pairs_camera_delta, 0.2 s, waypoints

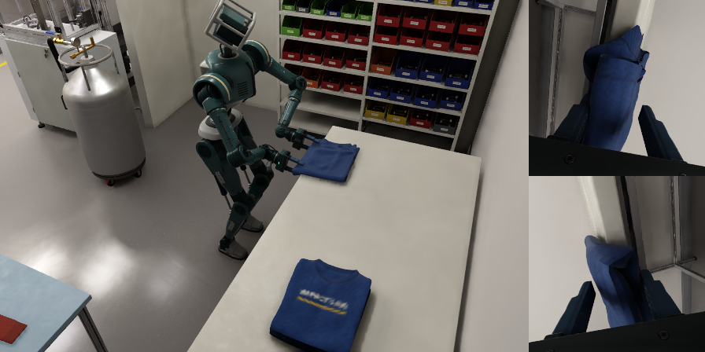R 180 -39 2194, 89 41 -20, -18 72 67, 55. L 277 -163 2338, 90 40 -19, 17 -71 -68, 55. Base. Camera 2156, -3 -78 -63

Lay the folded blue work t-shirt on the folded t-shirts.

R: position x=+0 y=+0 z=+0 rotation rx=-0.1 ry=+0.0 rz=+0.0 grip=-7 | L: position x=+0 y=+0 z=+0 grip=-7 | base forward=+0 left=+0 turn_left=+0.0
